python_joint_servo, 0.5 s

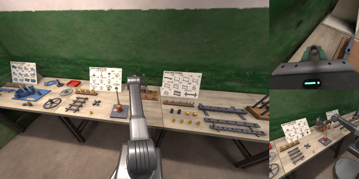R joints -12 83 32 -55 56 -86, 901 -13 64, 44 -59 -67, -80 -59 0, 28. Torso joints 421. Base. Head 7 38. Camera -80 11 737, 79 10 -61, 12 -99 0
arm.servo_j([-0.210, 1.447, 0.556, -0.953, 0.973, -1.494])
arm.gripper.move(0.028)
torso.move(0.421)
base.move(0.000, 0.000, 0.000)
head.move(0.124, 0.655)

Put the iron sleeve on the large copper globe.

arm.servo_j([-0.323, 1.134, 1.024, -1.019, 0.980, -1.267])
arm.gripper.move(0.014)
head.move(0.122, 0.656)
